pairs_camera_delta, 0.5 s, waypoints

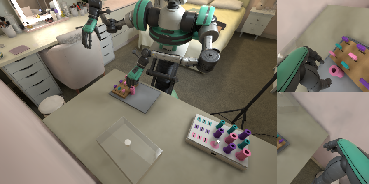R -285 -323 879, 2 69 73, -42 67 -62, 96, tips 15 -12 123, 21 106 124, 4 106 125, -13 107 122, -28 104 102. L -34 -51 891, 4 68 73, 77 -49 42, 27, tips 15 -17 124, 15 -76 125, 7 -43 74, -10 -40 66, -21 -40 59. Base. Camera 719, -2 -69 -73

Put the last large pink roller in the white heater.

R: position x=+0 y=+0 z=+0 | L: position x=-10 y=+5 z=+16 rotation rx=+0.0 ry=-0.2 rz=+0.3 grip=+1 thumb thumb_x=+0 thumb_y=+0 thumb_z=+0 index index_x=+0 index_y=+1 index_z=+0 middle middle_x=+0 middle_y=+0 middle_z=-1 ring ring_x=+0 ring_y=-1 ring_z=-1 little little_x=+0 little_y=+0 little_z=+0 | base forward=+0 left=+0 turn_left=+0.0
